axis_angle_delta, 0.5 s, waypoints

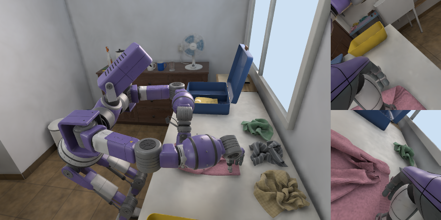R 698 -87 29, 7 -1 -100, 34 94 2, 37, tips 15 21 124, 21 73 125, 4 73 125, -13 74 122. L 468 -101 40, 0 1 -100, -9 100 1, 42, tips 15 -18 124, 21 -75 125, 4 -75 125, -12 -76 122. Base. Camera 589 -750 690, -23 84 -49, 97 22 -7

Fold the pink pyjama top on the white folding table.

right position: 0.0 -0.1 -1.3; gripper: 3.8; thumb: 0.0 0.0 0.0; index: 0.0 0.0 -0.1; ring: 0.0 0.0 0.0
left position: 0.1 -0.2 -2.4; rotation: 0.10 -0.05 -0.99 0.5; gripper: 4.2; thumb: 0.0 0.0 0.0; index: 0.0 0.0 0.0; middle: 0.0 0.0 0.0; ring: 0.0 0.0 0.0
